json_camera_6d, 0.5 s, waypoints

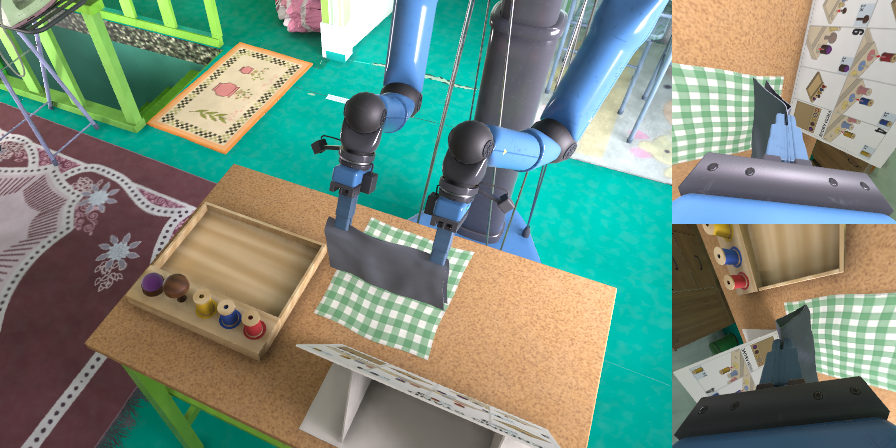R 15 -3 1110, -17 90 40, 41 -30 86, 3. L 193 61 1047, -17 90 40, -40 31 -86, 2. Base. Camera 1056, -4 -64 -77
{"right": {"position": [0.015, -0.003, 1.110], "rotation": [-0.895, -0.315, 0.317, 0.411, -0.302, 0.860], "gripper": 0.003}, "left": {"position": [0.193, 0.061, 1.047], "rotation": [0.898, 0.309, -0.312, -0.405, 0.306, -0.862], "gripper": 0.002}, "base": [0.000, 0.000, 0.000]}

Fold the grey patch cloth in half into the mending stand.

{"right": {"position": [-0.103, -0.031, 1.139], "rotation": [-0.897, -0.313, 0.312, 0.413, -0.341, 0.845], "gripper": 0.006}, "left": {"position": [0.076, 0.032, 1.075], "rotation": [0.900, 0.312, -0.305, -0.406, 0.341, -0.848], "gripper": 0.000}, "base": [0.000, 0.000, 0.000]}
